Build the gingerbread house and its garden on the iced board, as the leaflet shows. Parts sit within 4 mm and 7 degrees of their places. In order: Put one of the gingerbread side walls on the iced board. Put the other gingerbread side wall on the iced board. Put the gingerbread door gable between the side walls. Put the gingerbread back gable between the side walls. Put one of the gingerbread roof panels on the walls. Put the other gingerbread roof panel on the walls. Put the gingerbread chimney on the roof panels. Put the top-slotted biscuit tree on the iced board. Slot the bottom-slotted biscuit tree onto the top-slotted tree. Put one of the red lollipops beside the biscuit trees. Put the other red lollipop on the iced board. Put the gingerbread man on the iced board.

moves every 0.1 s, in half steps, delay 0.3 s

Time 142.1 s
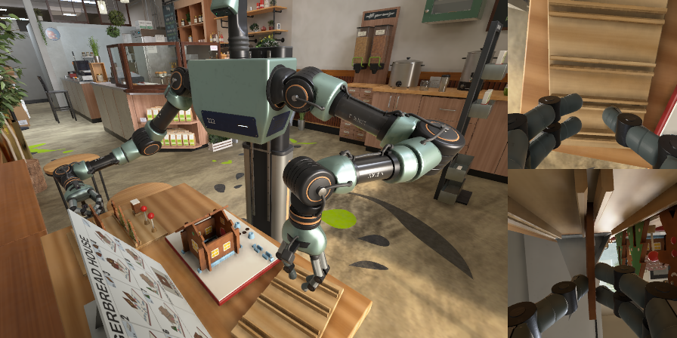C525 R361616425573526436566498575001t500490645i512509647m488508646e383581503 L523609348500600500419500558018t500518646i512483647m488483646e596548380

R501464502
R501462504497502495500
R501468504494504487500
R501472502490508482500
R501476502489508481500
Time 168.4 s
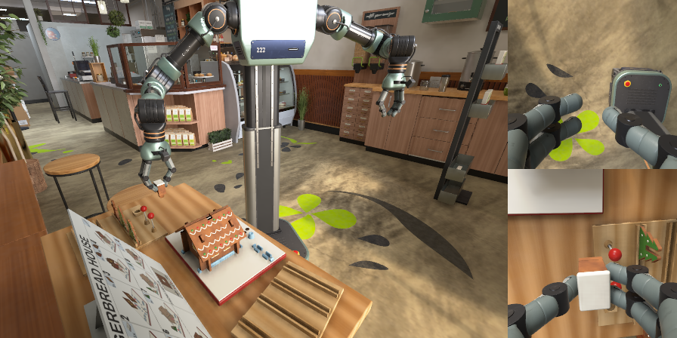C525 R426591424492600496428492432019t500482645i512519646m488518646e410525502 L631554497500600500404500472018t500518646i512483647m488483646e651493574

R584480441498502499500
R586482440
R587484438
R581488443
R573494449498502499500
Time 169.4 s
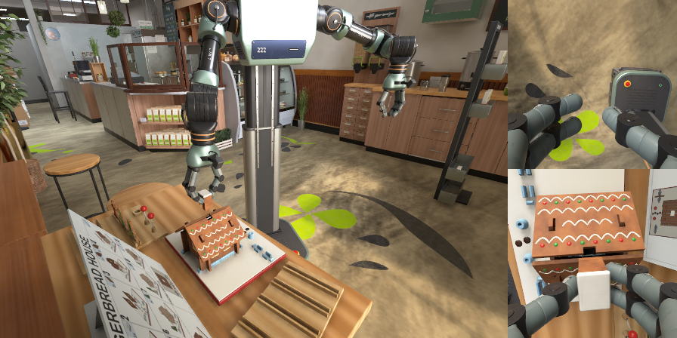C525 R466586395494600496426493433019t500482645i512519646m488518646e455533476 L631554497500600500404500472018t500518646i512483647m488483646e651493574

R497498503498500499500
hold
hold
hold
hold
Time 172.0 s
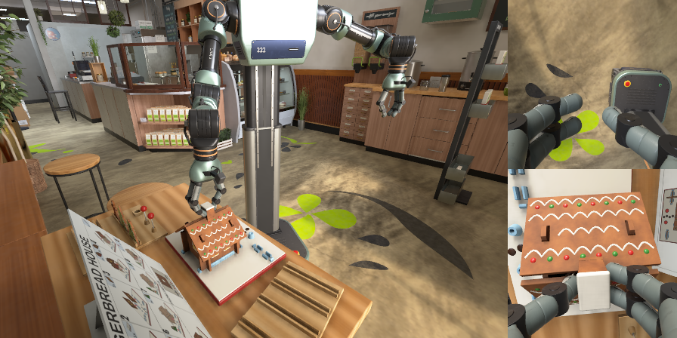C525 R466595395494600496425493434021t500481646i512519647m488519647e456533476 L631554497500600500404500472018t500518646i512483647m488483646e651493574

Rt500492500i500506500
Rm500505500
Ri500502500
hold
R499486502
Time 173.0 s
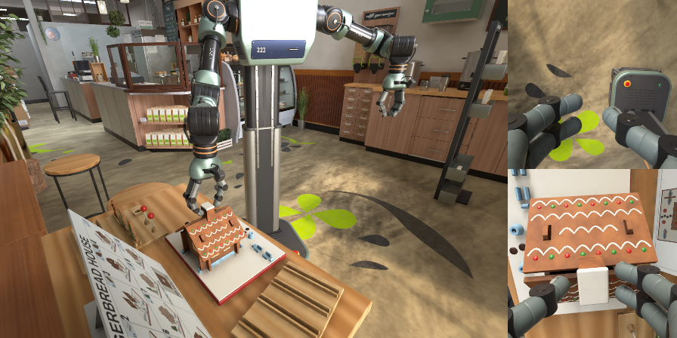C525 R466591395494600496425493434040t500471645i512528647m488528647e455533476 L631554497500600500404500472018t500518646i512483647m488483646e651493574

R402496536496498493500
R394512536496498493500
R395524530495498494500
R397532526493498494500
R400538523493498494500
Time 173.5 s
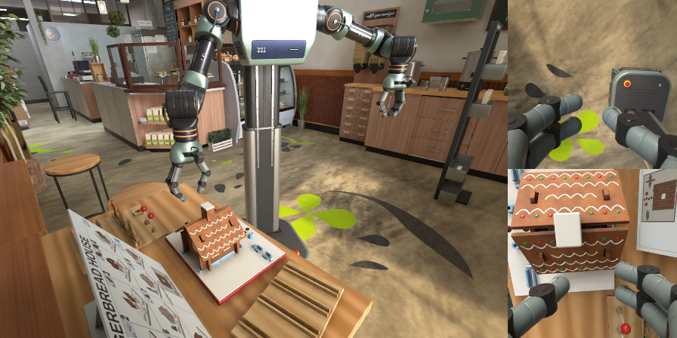C525 R449586402499600492426494433040t500471645i512528647m488528647e432532486 L631554497500600500404500472018t500518646i512483647m488483646e651493574

R400542523493498496500
R402544521493498496500
R400546521493500496500
R403544519493500496500
R413542518493498496500
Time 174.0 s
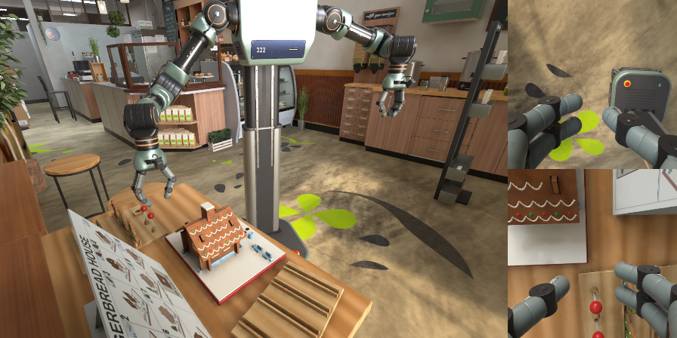C525 R422596408504599486427494432040t500471645i512528647m488528647e413524495 L631554497500600500404500472018t500518646i512483647m488483646e651493574

R433540514493498496500
R463534506
R485524502496500499500
R496510501
R499502502
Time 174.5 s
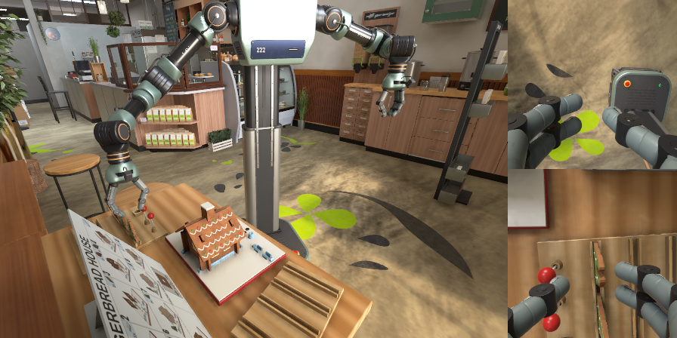C525 R400608412509598481428493431040t500471645i512528647m488528647e409521495 L631554497500600500404500472018t500518646i512483647m488483646e651493574

hold
hold
hold
hold
R501498502
hold
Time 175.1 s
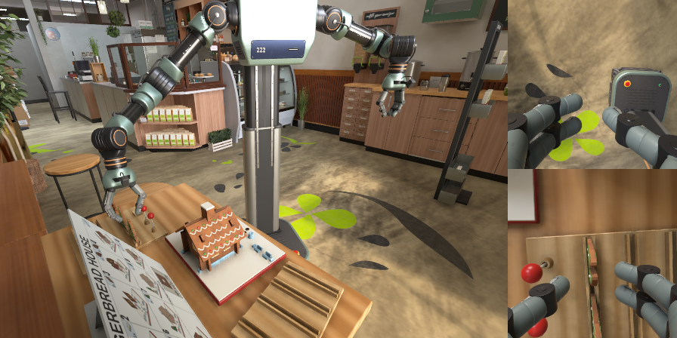C525 R399610411509597480428492431040t500471645i512528647m488528647e410522495 L631554497500600500404500472018t500518646i512483647m488483646e651493574

R501498502
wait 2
R501510498t500508500i500491500m500491500
R499524496502500499500t500502500i500498500m500498500
R502532494t500506499i500495499m500495499
R504534495500500500500t500505500i500494500m500495500
R504532495i500495500
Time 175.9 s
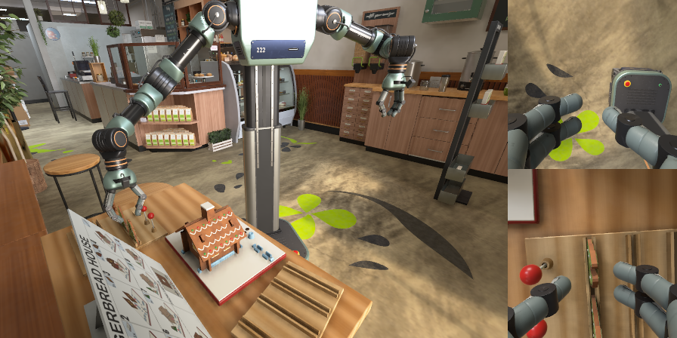C525 R399613411509598480428493431031t500475646i512523647m488524647e413523492 L631554497500600500404500472018t500518646i512483647m488483646e651493574

R503526497t500504500i500496500m500496500
R501512498
R500502500t500507498i500494498m500494498
R499498502t500502500i500498500m500498500
Rt500506498i500495499m500495499
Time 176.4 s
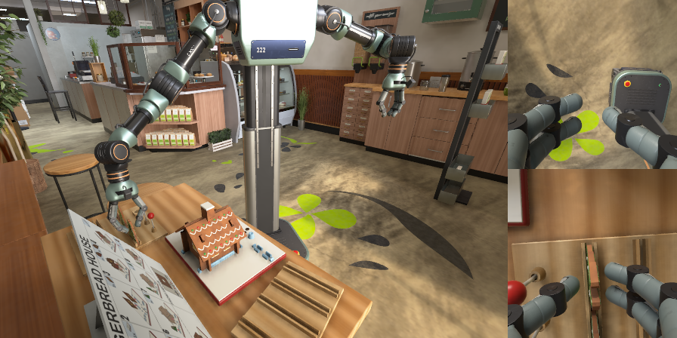C525 R400620409510598480428493431021t500480645i512519647m488519647e419525486 L631554497500600500404500472018t500518646i512483647m488483646e651493574

Rt500499501i500501501m500501501
Rt500501501i500498501m500498501
Rt500502502i500497501m500497501
Ri500496500m500496500
Rt500505500i500495500m500495500
Rt500506500i500495500m500495500
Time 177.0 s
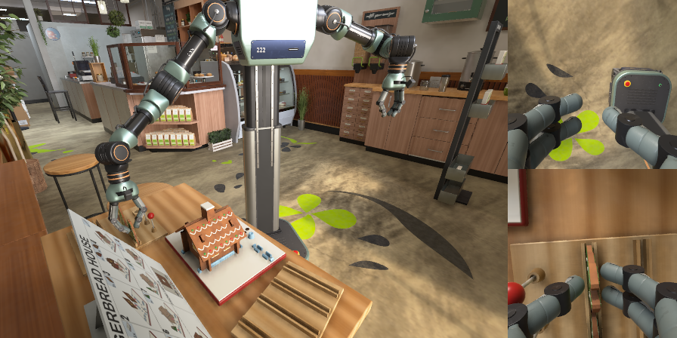C525 R400620409509598480428493431013t500485645i512514647m488515647e419525486 L631554497500600500404500472018t500518646i512483647m488483646e651493574

Rt500506500i500495500m500495500
Rt500503500i500494500m500494500
Rt500504498i500497499m500497499
Rt500509495i500493496m500494496
Rt500514493i500491495m500491495
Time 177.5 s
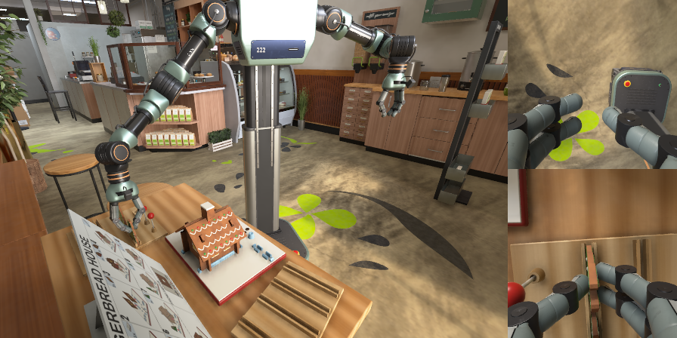C525 R400620409509598480428493431002t500490647i512510648m488510648e419525486 L631554497500600500404500472018t500518646i512483647m488483646e651493574

Ri500490495
R499494502m500490496
R499476502
R503454503
R522436504502498501500
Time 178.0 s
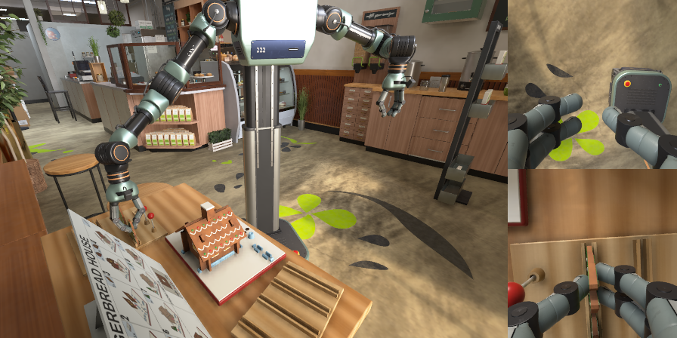C525 R400620409509598480428493431000t500491645i512509647m488509646e419525486 L631554497500600500404500472018t500518646i512483647m488483646e651493574

R544428507504498501500
R567428507503500503500
R581434509504500501500
R587440509504500501500
R590444507504500499500
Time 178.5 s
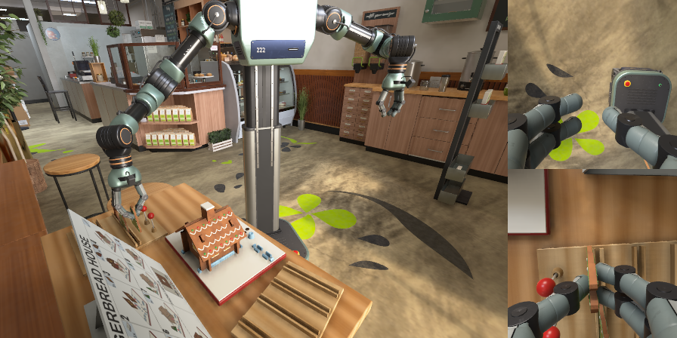C525 R408605410508598482428493431000t500491645i512509647m488509646e410522496 L631554497500600500404500472018t500518646i512483647m488483646e651493574

R594448507
R593450504502500499500
R593452502502502501500
R598452500504502501500
R599458496
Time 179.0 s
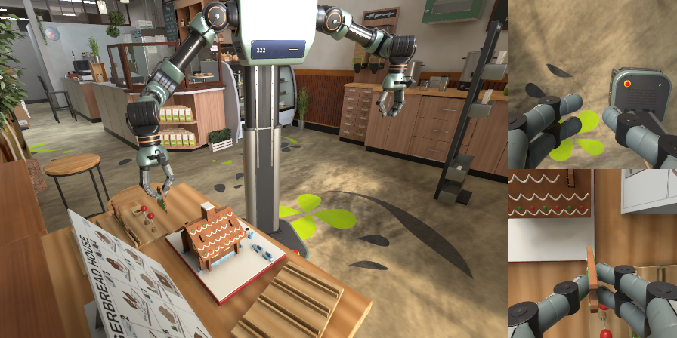C525 R432590412507599485428495431000t500491645i512509647m488509646e412525498 L631554497500600500404500472018t500518646i512483647m488483646e651493574

R600462492502500499500
R601470488
R599478483500502500500
R602488478
R602500472501502498500
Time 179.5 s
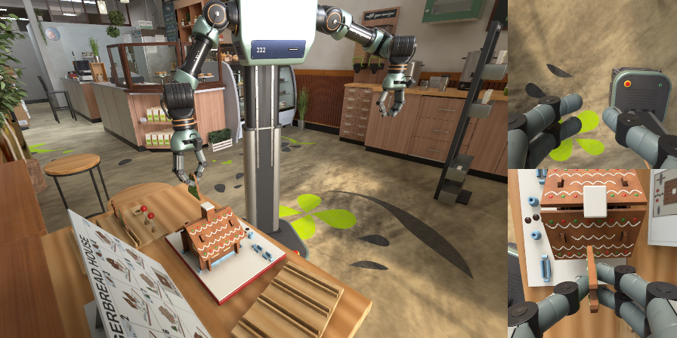C525 R459580410507599487427496432000t500491645i512509647m488509646e432536493 L631554497500600500404500472018t500518646i512483647m488483646e651493574

R597516466499502498500
R590530464
R584544462496502499500
R573554463494502500500
R563568464494502500500
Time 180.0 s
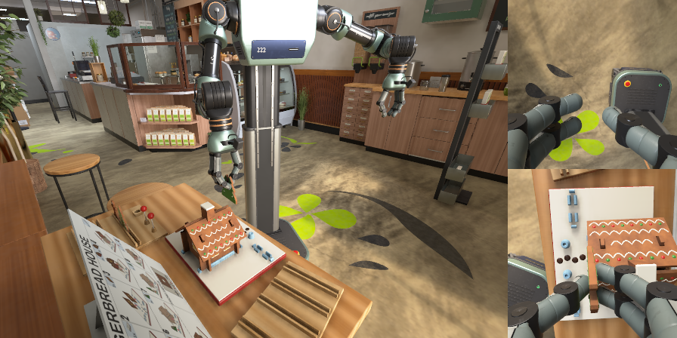C525 R486582402507599487426496433000t500491645i512509647m488509646e461539485 L631554497500600500404500472018t500518646i512483647m488483646e651493574

R551578467494502498500
R536584475494502498500
R524586482494502498500
R511572491494502498500
R501550498
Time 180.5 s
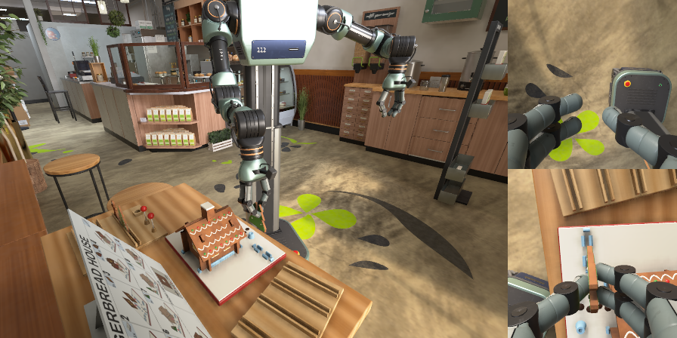C525 R503601392507598483425494434000t500491645i512509647m488509646e476534478 L631554497500600500404500472018t500518646i512483647m488483646e651493574

R496528501
hold
hold
R497498503498500499500
R498498501
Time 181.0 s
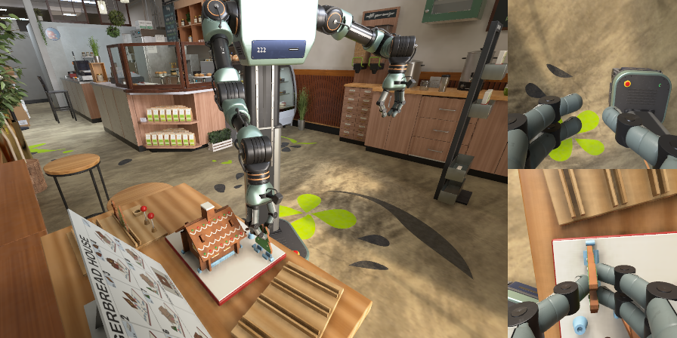C525 R505613391508598481424493435000t500491645i512509647m488509646e478531475 L631554497500600500404500472018t500518646i512483647m488483646e651493574

R498498501
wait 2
R496498501
hold
R496498501
hold
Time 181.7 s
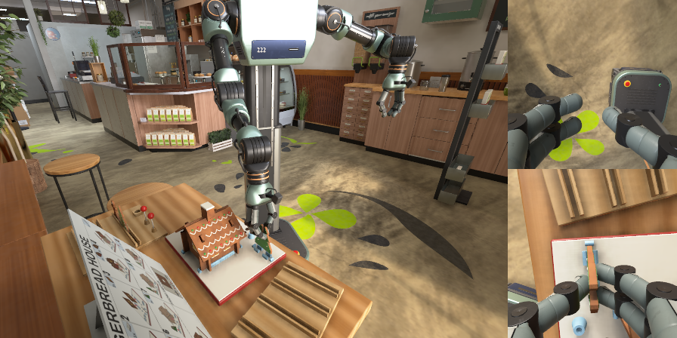C525 R504613391508598480424492435000t500491645i512509647m488509646e477532475 L631554497500600500404500472018t500518646i512483647m488483646e651493574

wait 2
R497502503501498496500
R495506503
R495510503501498496500
R497516503
R498518501
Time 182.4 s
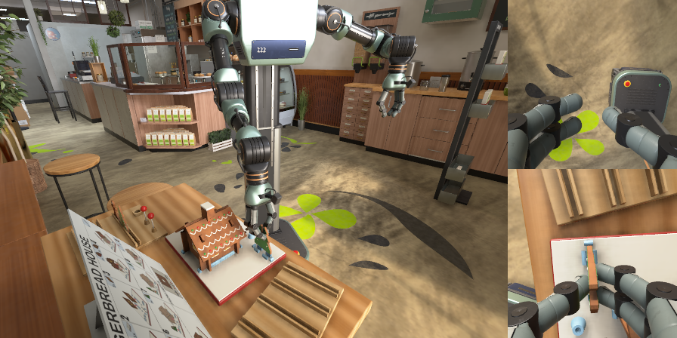C525 R504614391509598480425494434000t500491645i512509647m488509646e477532475 L631554497500600500404500472018t500518646i512483647m488483646e651493574

R498516501
R499508502
hold
R498498501
hold
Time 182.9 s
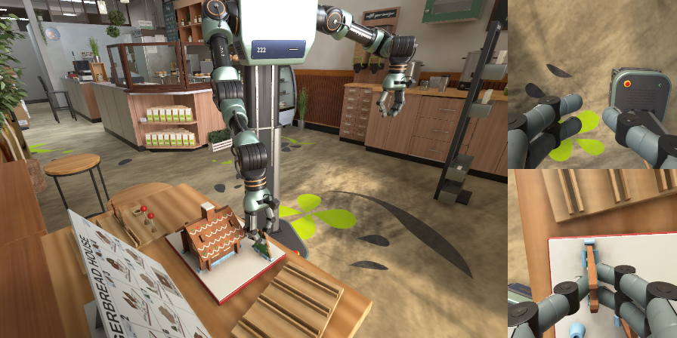C525 R504618391510598481425495434000t500491645i512509647m488509646e477530473 L631554497500600500404500472018t500518646i512483647m488483646e651493574

hold
Rt500510496i500492497m500494498
Rt500503499i500497499m500498499
Rt500499500i500501500m500501500
Rt500498500i500502500m500502500
Rt500497500i500503500m500503500
Rt500496500i500504500m500504500
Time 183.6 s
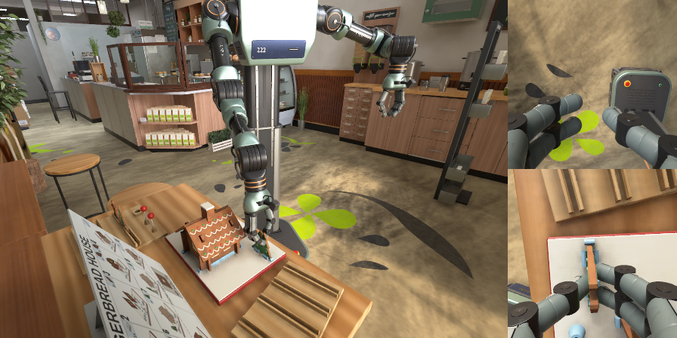C525 R504618391510598481425495434004t500490646i512510647m488510647e477530472 L631554497500600500404500472018t500518646i512483647m488483646e651493574

Rt500493500i500506500m500506500
hold
hold
hold
R499494504
R496476505
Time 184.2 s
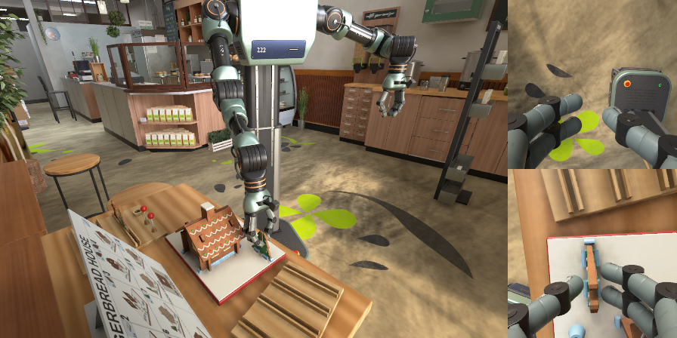C525 R504619391510598481425495434017t500482646i512516647m488516647e477530472 L631554497500600500404500472018t500518646i512483647m488483646e651493574

R493456510
R487438515499504502500
R481430524501508502500
R463426533501512502500
R441428543501516504500
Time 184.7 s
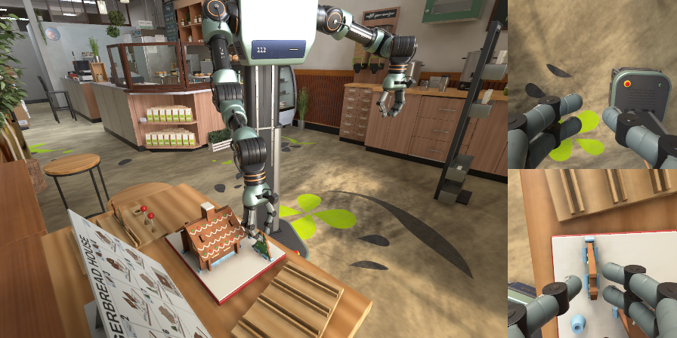C525 R502611392510598480425494435018t500482646i512517647m488517647e475534478 L631554497500600500404500472018t500518646i512483647m488483646e651493574

R425440549501518504500
R415450550503518503500
R405464547503516503500
R402474544503516503500
R398482541503516503500
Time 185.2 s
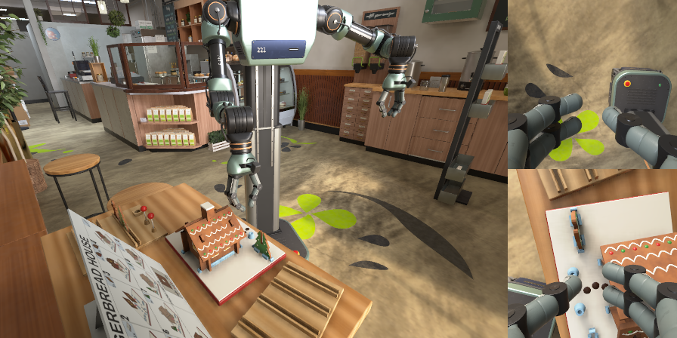C525 R487593403504598480416492446018t500482646i512517647m488517647e463542492 L631554497500600500404500472018t500518646i512483647m488483646e651493574

R398488537501514502500
R397494532501514502500
R395500532504514501500
R396504528504514501500
R395508524502514501500
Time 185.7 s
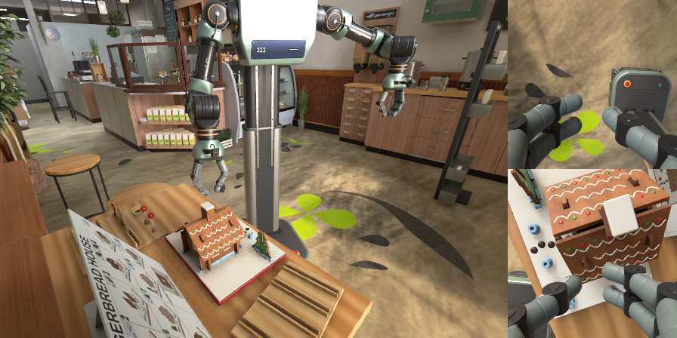C525 R460589413499598481410491458018t500482646i512517647m488517647e437540500 L631554497500600500404500472018t500518646i512483647m488483646e651493574

R391512522502514501500
R394514521502512501500
R394514521501512502500
R394516519501514502500
R397518518502514501500
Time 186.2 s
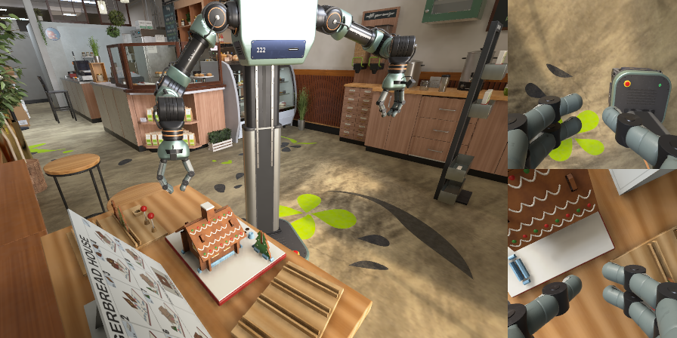C525 R432592420496599484405491469018t500482646i512517647m488517647e411526505 L631554497500600500404500472018t500518646i512483647m488483646e651493574

R393518517502514501500
R397520518502514501500
R397522518504514501500
R406526516504516501500
R417530513503516503500
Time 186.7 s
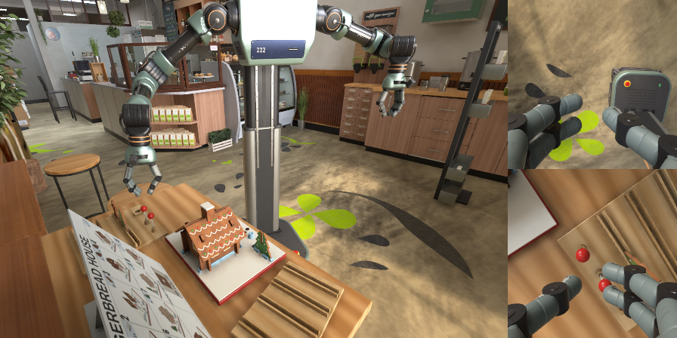C525 R404597424493599487402491481018t500482646i512517647m488517647e398512506 L631554497500600500404500472018t500518646i512483647m488483646e651493574

R446532507501514502500
R472530504501510502500
R491516502
hold
hold
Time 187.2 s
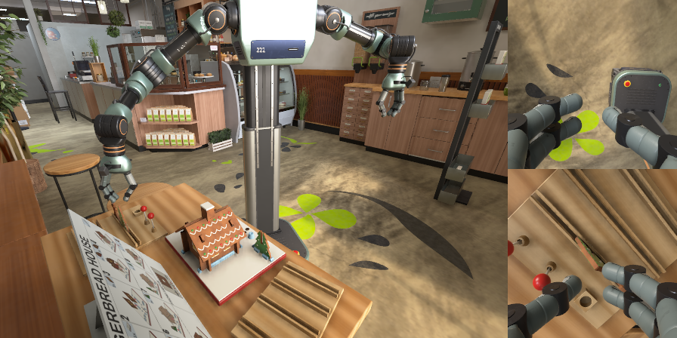C525 R386605426491599491401490494018t500482646i512517647m488517647e400514504 L631554497500600500404500472018t500518646i512483647m488483646e651493574

hold
hold
R499500502
R499506502
R500514500
R498520499
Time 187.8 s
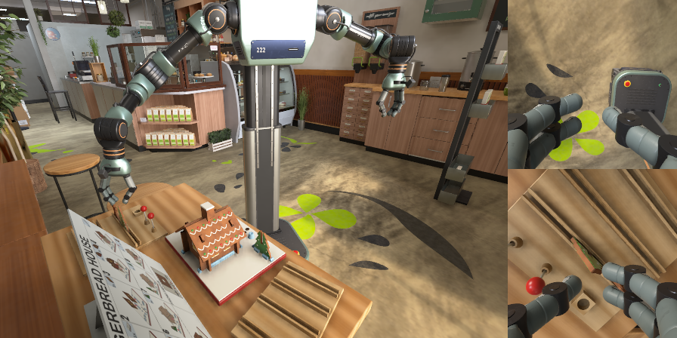C525 R385606426490599491401489494018t500482646i512517647m488517647e401515503 L631554497500600500404500472018t500518646i512483647m488483646e651493574

R498522499
R498518499
hold
hold
hold
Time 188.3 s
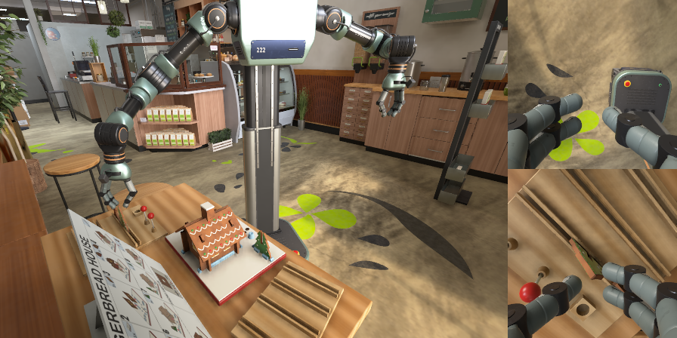C525 R385611426490599491401490494018t500482646i512517647m488517647e405519501 L631554497500600500404500472018t500518646i512483647m488483646e651493574

hold
hold
R503498503
hold
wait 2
Rt500506500i500494500m500495500
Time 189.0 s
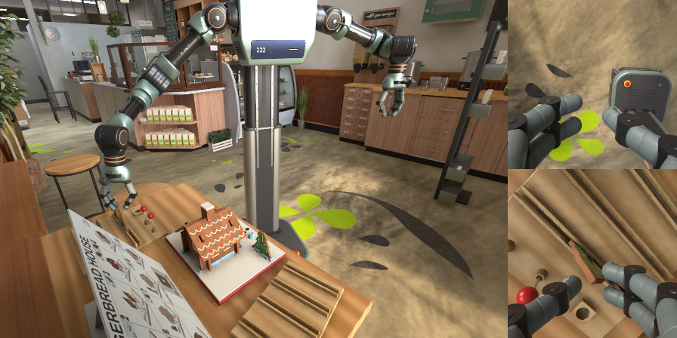C525 R385612426490599491401489494018t500482646i512517647m488517647e405519502 L631554497500600500404500472018t500518646i512483647m488483646e651493574

hold
Rt500506500i500494500m500495500
Rt500506500i500494500m500495500
Rt500506500i500494500m500495500
Rt500506500i500494500m500495500
R499486502t500501500i500498500m500495500
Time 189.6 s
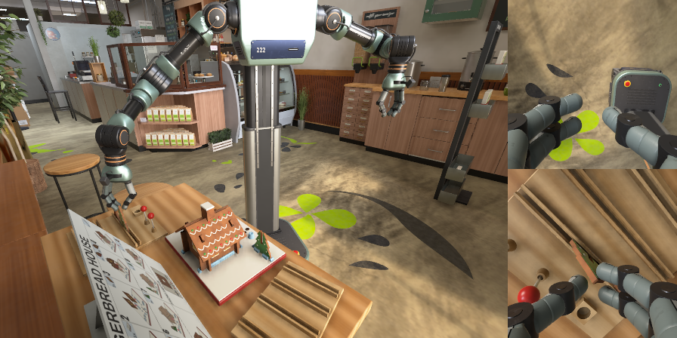C525 R385612426490599491401489494005t500489646i512511647m488511647e405519502 L631554497500600500404500472018t500518646i512483647m488483646e651493574

R499466502501498498500t500503498i500496498m500499499
R509448498501490498500t500506496i500494496m500497498
R523436494498478499500t500508496i500493497
R547432489498468499500
R569434485501466498500t500506498m500498499
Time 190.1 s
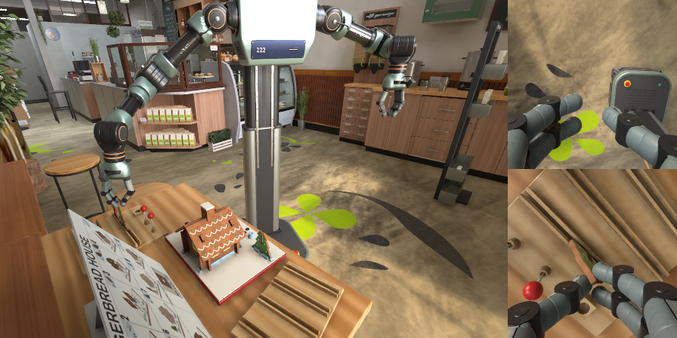C525 R386606425491599491401490491000t500492646i512508647m488506646e401515503 L631554497500600500404500472018t500518646i512483647m488483646e651493574

R587438480501466498500i500492497
R594446479501468498500t500505498
R600448479501468498500
R601452482501470498500
R600460486501472498500
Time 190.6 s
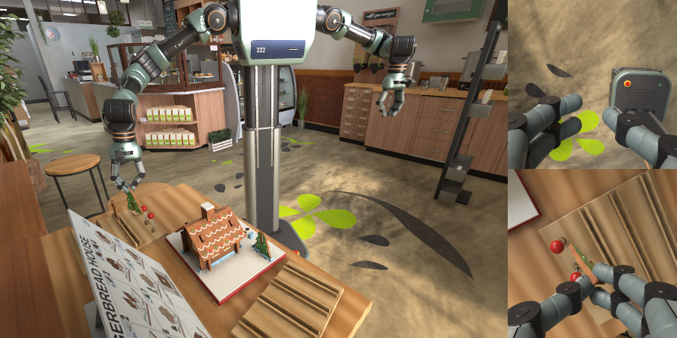C525 R405589421495599488408490462000t500493645i512508647m488504645e396508503 L631554497500600500404500472018t500518646i512483647m488483646e650493574

R603462484501472498500
R604466485501472498500
R607468483501470498500
R605472483500470500500
R608474480500470500500
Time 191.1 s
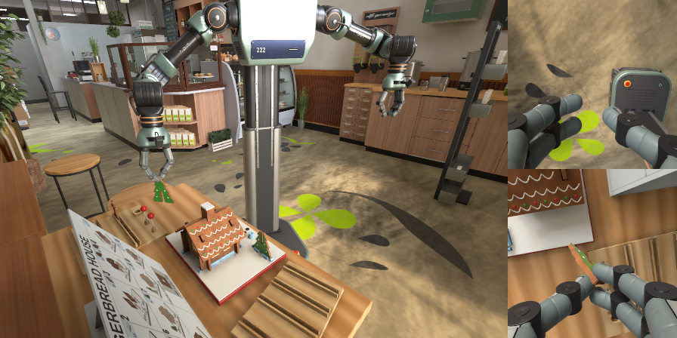C525 R433579416499599487421492439000t500493645i512508647m488504645e407520499 L631554497500600500404500472018t500518646i512483647m488483646e651493574

R611480478501470498500
R607486475501470498500
R606492473500468500500
R605498470499468502500
R604504464499466502500
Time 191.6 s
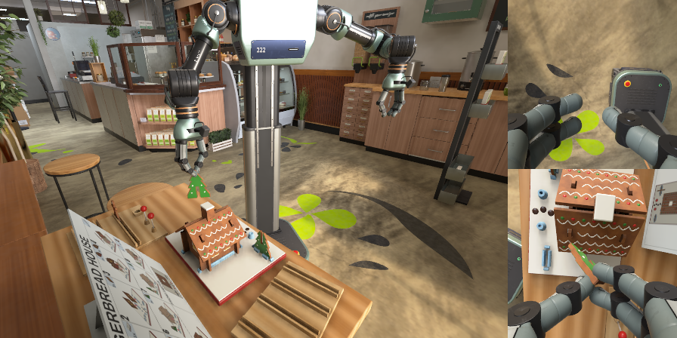C525 R462573410504599488441493419000t500493645i512508647m488504645e435536490 L631554497500600500404500472018t500518646i512483647m488483646e651493574

R599512460500466500500
R595520455498464499500
R589530453496462501500
R571536458496464501500
R554540466496464501500
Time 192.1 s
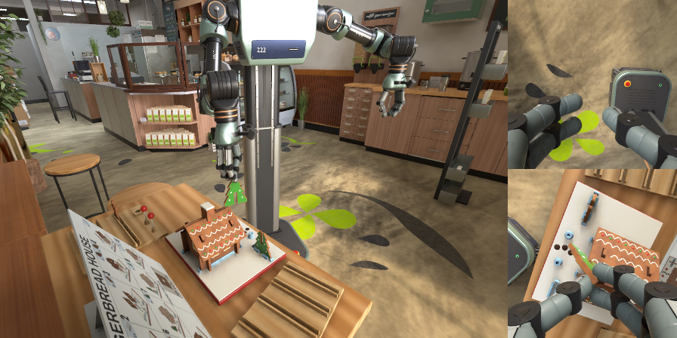C525 R490576399507599490470492405000t500493645i512508647m488504645e465536480 L631554497500600500404500472018t500518646i512483647m488483646e651493574

R532540476496470501500
R514534487498478499500
R501522496498488499500
R498508501
Ri500491496
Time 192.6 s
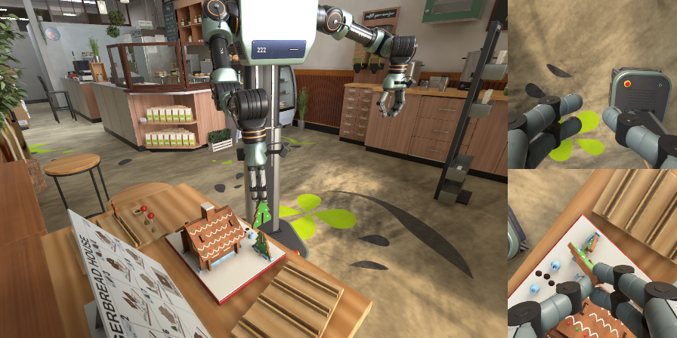C525 R503586391508599490499490400000t500493645i512508647m488504645e476531474 L631554497500600500404500472018t500518646i512483647m488483646e651493574

hold
hold
hold
R496498501
R494498500
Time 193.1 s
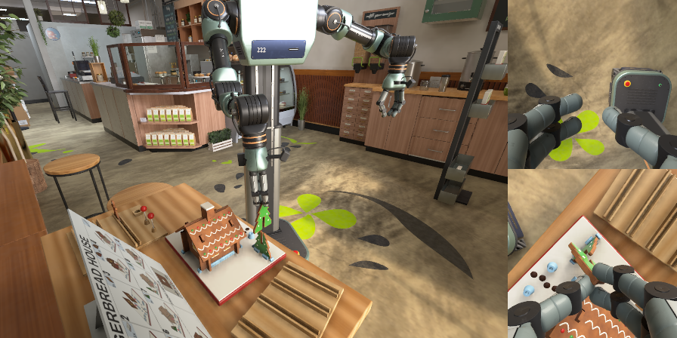C525 R503587391509599489501489401000t500493645i512508647m488504645e476531474 L631554497500600500404500472018t500518646i512483647m488483646e651493574

hold
hold
hold
R498500501499502498500
R497500503499504498500
R495500503499506498500
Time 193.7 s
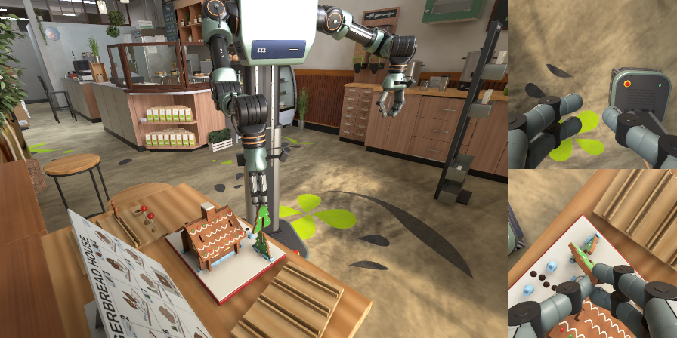C525 R502587391509599489500489401000t500493645i512508647m488504645e475531474 L631554497500600500404500472018t500518646i512483647m488483646e651493574

R495504503499506496500
R497520503
R499534504
R499540502
R498542501
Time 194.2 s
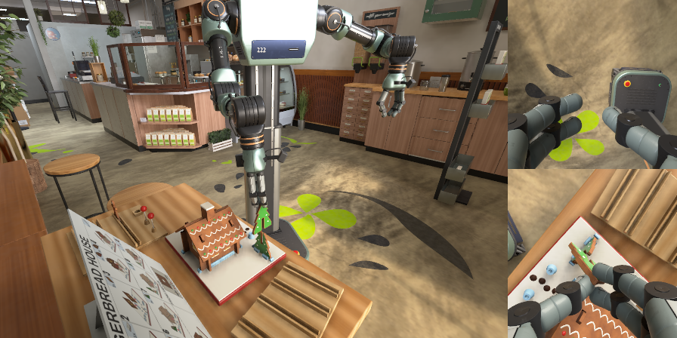C525 R502589391511599488496489401000t500493645i512508647m488504645e474532475 L631554497500600500404500472018t500518646i512483647m488483646e651493574

R498542501
R498542501
R498538501
R498538501
R499532502
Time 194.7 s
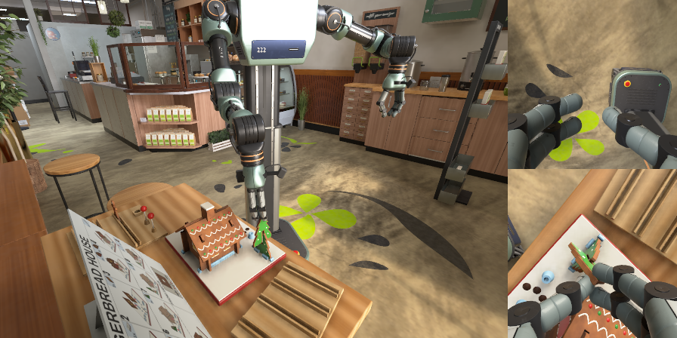C525 R502601391511599488496489401000t500493645i512508647m488504645e475531474 L631554497500600500404500472018t500518646i512483647m488483646e651493574

R499524502
R498512501
hold
hold
hold
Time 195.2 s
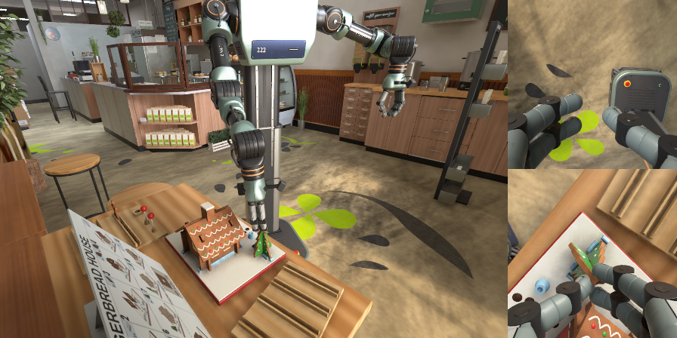C525 R502609391511599488496489401000t500493645i512508647m488504645e475530472 L631554497500600500404500472018t500518646i512483647m488483646e651493574

R498498501500492500500t500503499
R498500501500482500500i500493497m500501500
R498500499500478500500t500502500i500494498m500501501
R496502499500478500500t500502499i500495498m500502501
R496502501500486500500t500501499i500496498
hold
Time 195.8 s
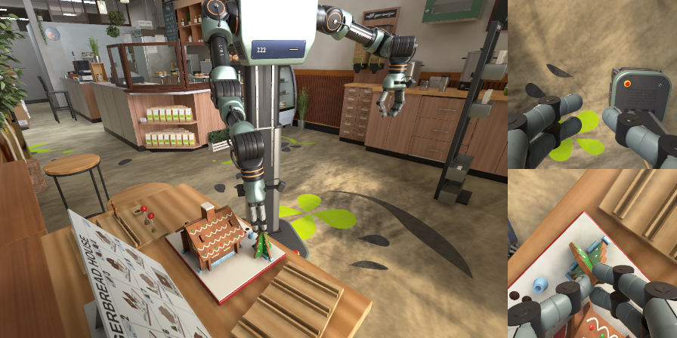C525 R502609391512599489504489401000t500493645i512508647m488505645e475529471 L631554497500600500404500472018t500518646i512483647m488483646e651493574

hold
Rt500501500i500496499m500501501
Ri500497499m500501500
Ri500499500
Rt500499500i500501500
Rt500498500i500502500m500502500
Rt500496500i500503500m500503500
